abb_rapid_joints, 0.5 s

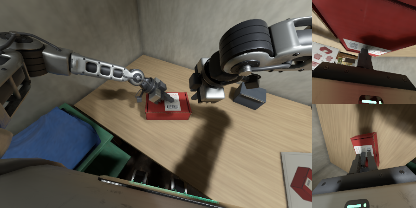R joints 107 35 -100 128 -103 78 -5, 392 -76 210, 40 8 -91, -90 -16 -41, 20. L joints 88 36 -115 99 -64 20 -40, 456 0 86, 14 -74 -66, 98 18 1, 0. Torso joints 412. Base. Head 10 52. Camera 113 13 478, 61 11 -79, 18 -98 0
T_ROB_R: MoveAbsJ [107.5,35.4,-100.0,128.3,-103.0,77.9,-5.1], vmax, fine, tool0;
T_ROB_R: g_MoveTo 20.1;
T_ROB_L: MoveAbsJ [88.4,35.5,-115.3,99.4,-63.9,19.6,-40.2], vmax, fine, tool0;
T_ROB_L: g_MoveTo 0.0;
Set_torso [411.9];
Set_base [0.0,0.0,0.0];
Set_head [10.3,51.9];

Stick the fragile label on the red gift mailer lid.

T_ROB_R: MoveAbsJ [107.6,35.3,-99.9,128.3,-102.9,78.0,-5.1], vmax, fine, tool0;
T_ROB_L: MoveAbsJ [96.8,34.7,-124.1,108.0,-70.5,12.9,-27.6], vmax, fine, tool0;
Set_base [0.0,-0.1,0.0];
